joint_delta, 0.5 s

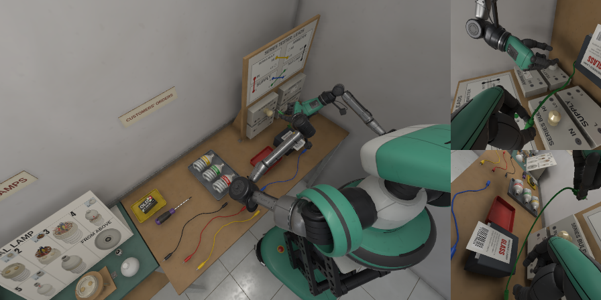R joints 49 27 -31 84 75 -83 -65, 555 -106 158, 23 7 -97, -3 100 7, 20, tips 15 22 125, 15 71 126, 7 44 74, -10 40 66, -21 39 59. L joints 56 33 -51 125 20 -80 -20, 526 52 294, 76 35 -55, -40 91 3, 1, tips 15 -35 124, 16 -57 126, 7 -45 62, -10 -43 56, -22 -42 51. Torso joints 290. Base. Camera -44 505 1053, 53 -15 -84, -34 -94 -4

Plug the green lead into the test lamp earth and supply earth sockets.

R513442519411536469734499t500500500i500500500m500500500r500500500l501500500 L577443483542375401528499t501485495i502514495m500500500r500500500l500500500 B500500500
